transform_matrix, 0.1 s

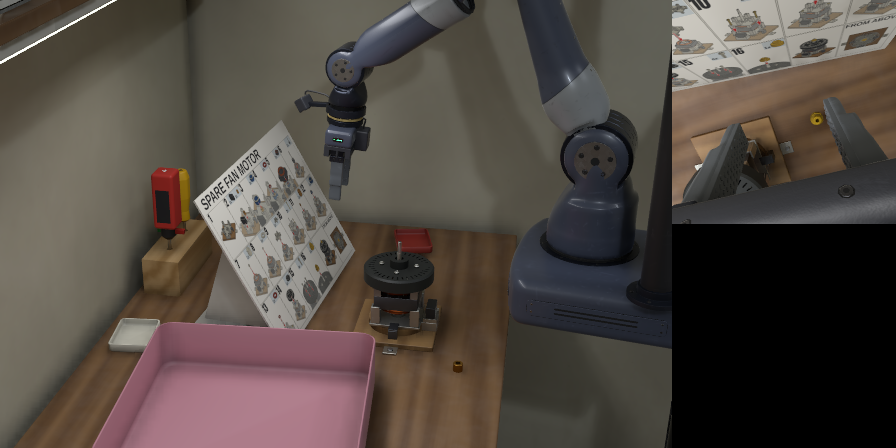R 506 7 206, 8 1 -100, 14 -99 0, 62. Base. Camera -75 1651 912, 31 -86 -41, -94 -34 0
matrix: 0.986 0.145 0.083 0.506 0.144 -0.989 0.014 0.007 0.085 -0.002 -0.996 0.206; gripper: 0.062
base: 0.000 0.000 0.000

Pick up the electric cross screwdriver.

matrix: 0.984 0.144 0.106 0.536 0.143 -0.990 0.015 0.020 0.107 0.001 -0.994 0.247
